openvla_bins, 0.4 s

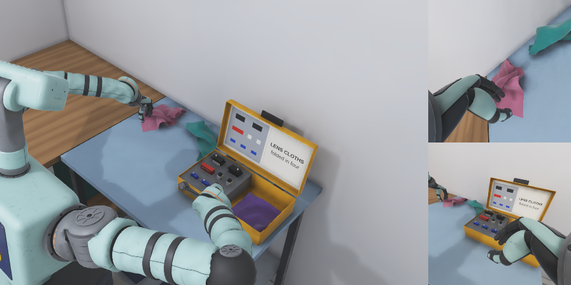R -35 157 1252, -48 36 80, 65 -46 60, 22, tips 12 22 104, 18 57 105, 3 57 105. L -260 -96 1699, -6 76 65, -44 57 -70, 25, tips 13 -20 104, 18 -58 105, 3 -58 106. Base. Camera 1910, 6 -76 -65

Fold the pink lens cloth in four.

128 128 128 128 128 128 72 128 128 128 128 128 128 128 128 128 127 145 142 128 126 127 70 128 129 128 128 128 128 128 128 127 128 128 128
